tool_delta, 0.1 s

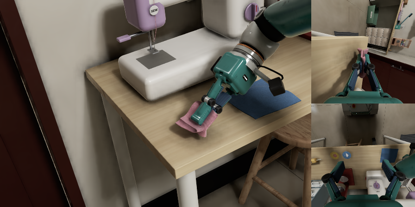R 388 225 681, 0 100 0, -88 0 -47, 96. L 34 423 582, -68 54 -49, -44 -84 -31, 4. Camera 1214, -7 54 84, 99 13 0

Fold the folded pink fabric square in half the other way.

R500500500 L500498500500500500496
